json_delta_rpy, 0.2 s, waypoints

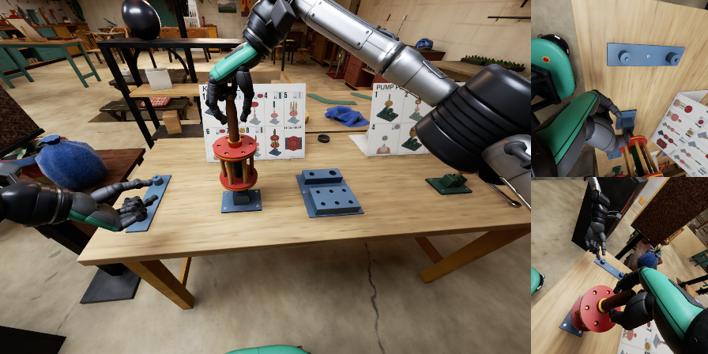R 559 28 1078, 0 0 -100, 0 100 0, 29, tips 15 25 124, 24 68 125, 6 69 126, -10 41 64, -21 38 59. L 478 239 933, 68 -72 -14, 9 -11 99, 18, tips 15 -24 125, 15 -70 126, 6 -43 74, -10 -40 66, -22 -39 59. Base. Head -5 32. Camera 170 -8 1249, 73 -7 -68, -9 -100 2

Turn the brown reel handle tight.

{"right": {"position": {"x": -0.6, "y": 1.2, "z": -1.0}, "rotation": {"roll": 0.5, "pitch": 0.1, "yaw": 19.5}, "grip": 0.29, "thumb": {"thumb_x": 0.1, "thumb_y": 0.5, "thumb_z": 0.0}, "index": {"index_x": 0.0, "index_y": -0.8, "index_z": 0.0}, "middle": {"middle_x": 0.0, "middle_y": 0.1, "middle_z": 0.0}, "ring": {"ring_x": 0.0, "ring_y": 0.0, "ring_z": 0.7}, "little": {"little_x": 0.1, "little_y": 0.2, "little_z": 0.6}}, "left": {"position": {"x": 0.4, "y": 0.5, "z": 0.1}, "thumb": {"thumb_x": 0.0, "thumb_y": -0.6, "thumb_z": -0.1}, "index": {"index_x": 0.2, "index_y": -0.3, "index_z": 0.1}, "middle": {"middle_x": -0.6, "middle_y": -0.3, "middle_z": 0.2}, "ring": {"ring_x": -0.1, "ring_y": 0.7, "ring_z": -0.3}, "little": {"little_x": 0.2, "little_y": 0.0, "little_z": 0.0}}, "base": {"forward": 0.0, "left": -0.1, "turn_left": 0.0}, "head": {"pan": 0.2, "tilt": -0.1}}
